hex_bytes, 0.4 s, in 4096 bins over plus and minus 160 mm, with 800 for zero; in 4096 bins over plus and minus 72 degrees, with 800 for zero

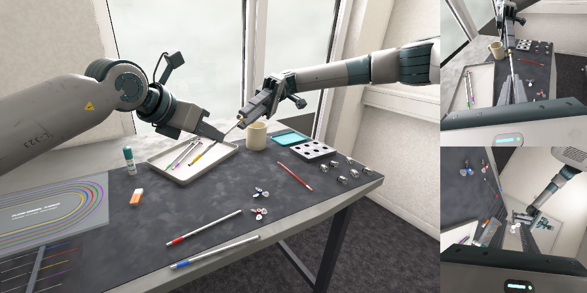R 58 208 565, -65 21 -73, 8 -94 -33, 35. L -14 220 482, 54 61 59, 75 -3 -66, 7. Camera 409, -1 46 89, 100 3 0

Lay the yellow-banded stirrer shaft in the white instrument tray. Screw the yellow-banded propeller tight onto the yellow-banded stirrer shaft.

7F77FC8058047FCD5FC61800800800800800800FFF
